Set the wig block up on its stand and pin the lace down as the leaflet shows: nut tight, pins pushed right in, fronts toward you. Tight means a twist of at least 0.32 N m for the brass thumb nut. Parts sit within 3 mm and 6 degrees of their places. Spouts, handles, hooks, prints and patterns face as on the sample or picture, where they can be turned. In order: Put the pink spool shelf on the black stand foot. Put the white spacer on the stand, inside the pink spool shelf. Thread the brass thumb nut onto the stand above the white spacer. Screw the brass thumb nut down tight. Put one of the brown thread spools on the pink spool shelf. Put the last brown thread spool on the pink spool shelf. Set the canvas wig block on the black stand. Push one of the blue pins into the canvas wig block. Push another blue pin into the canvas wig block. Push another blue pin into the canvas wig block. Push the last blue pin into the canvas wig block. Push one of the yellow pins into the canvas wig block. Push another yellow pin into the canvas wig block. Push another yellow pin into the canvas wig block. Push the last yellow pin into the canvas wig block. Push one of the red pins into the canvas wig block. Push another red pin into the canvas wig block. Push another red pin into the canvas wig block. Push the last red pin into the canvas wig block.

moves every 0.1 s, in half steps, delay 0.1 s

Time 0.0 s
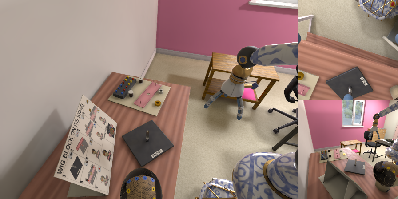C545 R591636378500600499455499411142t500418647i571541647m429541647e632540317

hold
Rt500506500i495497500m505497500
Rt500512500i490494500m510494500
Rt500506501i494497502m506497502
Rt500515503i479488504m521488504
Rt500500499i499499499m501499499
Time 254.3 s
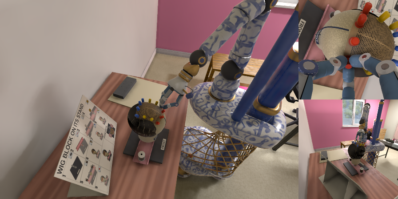C545 R522637377445575463417455531004t500490645i510505645m492505645e614542431

hold
hold
hold
Ri467483472m530481473
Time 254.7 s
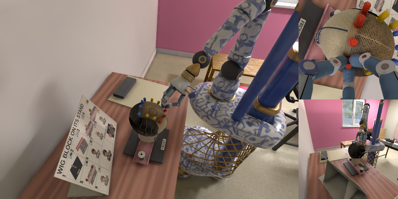C545 R524638378443573462418452532004t500490645i510505645m492506645e616541433

hold
Re495502512
R500500500498500501500
hold
R501498502499502502500
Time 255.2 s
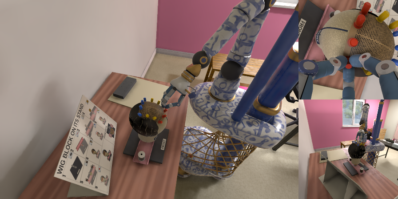C545 R524638378443573462418452532004t500490645i510505645m492505645e615542435

R502500501497502509500
R502502501495502512500
R504502501496500507500i467484471m529480473
hold
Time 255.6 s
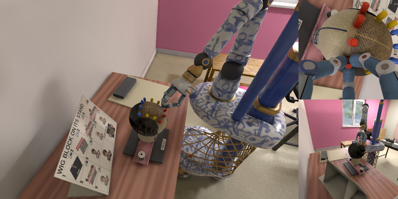C545 R524638378439569462421449534004t500490644i510505645m492506645e614542438

R500500500
hold
hold
Rt500520487i472486478m524483479
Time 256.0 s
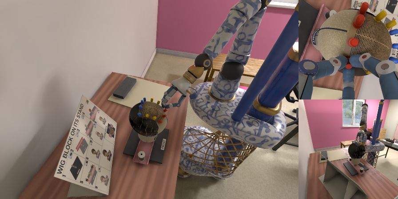C545 R524638378438568461422448535004t500490644i510505645m492505645e613542439

R500500500498500501500t500508496i488494494m510493494
Rt500499500i500500501m500500501
Rt500499500i501501500m499500500
Rt500499499i501501499m499501499
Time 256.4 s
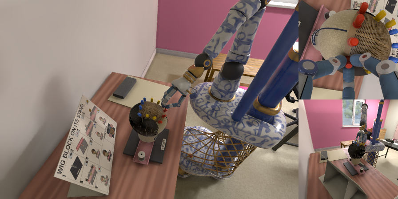C545 R524638379438568461422448535007t500488645i511506647m491506646e613542439

Rt500498500i501501499m498501499
Rt500497499i502502499m497501499
R502498499t500497500m497501500
R505492503t500499500m498501500
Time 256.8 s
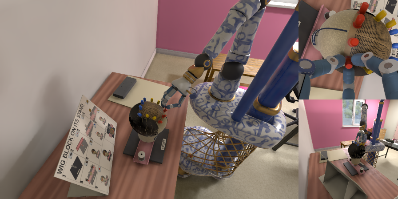C545 R524638378438568461422448535013t500485644i513507645m488507645e613542439

R511486507t500498501i502501501m497502501
R519478513t500497502i502501501m497501501
R524472516i502501501m497501501
R523474514t500498501
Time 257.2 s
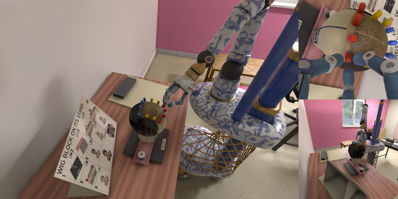C545 R528633381438568461422448535019t500482646i515509646m485509646e621542441

R516480510m498501501
R507488504t500499500i501501500
R502496501
hold
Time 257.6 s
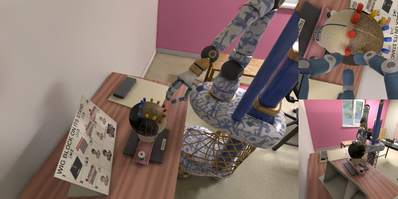C545 R530631382438568461422448535021t500481646i516509646m484510647e628543440

hold
R500488500t500498500i501501500m499501500
R500474500t500493500i506503500m494503500e534504475
R500458500t500487500i511506500m489506500
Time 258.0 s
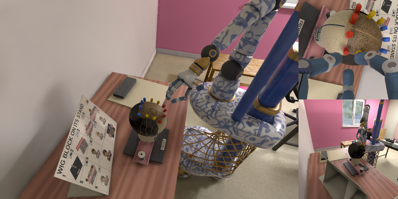C545 R530629382438568460422448535023t500480646i517510646m483510647e629543440

R500442500t500484500i515508500m485508500
R501434502t500482500i516509500m484509500
R501438502i512507500m488507500
R500452500
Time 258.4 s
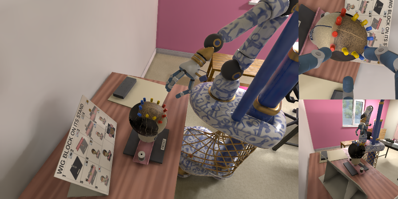C545 R530615382438568461422448535064t500459646i534520646m466520647e642545432

R500468500
R500484500
hold
hold
